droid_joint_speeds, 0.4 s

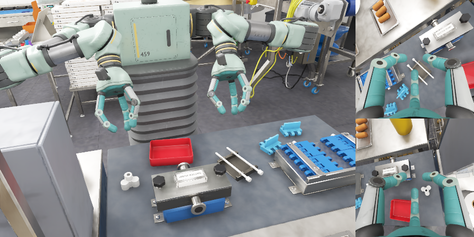R joints 85 42 -74 135 -162 118 -2, 498 -148 245, 62 9 -78, -49 -73 -47, 39, tips 0 -28 146, 23 13 145, -23 13 145. L joints 86 42 -75 135 -162 116 -44, 499 147 245, 62 -9 -78, -7 -100 6, 39, tips 0 28 146, 24 -14 146, -23 -14 146. Torso joints 406. Base. Camera 1060 -120 590, -84 17 -52, 22 97 -4

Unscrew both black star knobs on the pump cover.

[0.08, -0.18, -0.10, -0.47, 0.39, -0.12, 1.66, 0.71, 0.000, -0.018, 0.008, 0.026, 0.014, 0.013, -0.026, 0.014, 0.013, 0.18, -0.17, -0.24, -0.49, 0.55, -0.30, -0.98, 0.70, 0.000, 0.015, 0.007, 0.023, -0.013, 0.008, -0.022, -0.014, 0.008, -0.007, 0.000, 0.000, 0.000]
